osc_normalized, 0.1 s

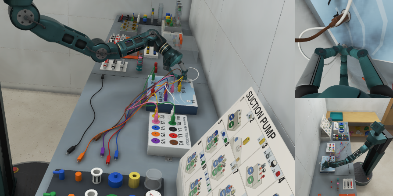R 776 36 69, 57 -9 -82, -32 89 -32, 1, tips 0 -12 151, 0 0 146, -12 7 151. Base. Camera 242 -1289 705, 23 85 -48, 97 -22 9

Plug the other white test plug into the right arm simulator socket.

[0.000, 0.000, -0.016, 0.000, 0.000, 0.000, 0.87, 0.000, 0.000, 0.000, 0.000, 0.000, 0.000, 0.000, 0.000, 0.000, 0.000, 0.000, 0.000]
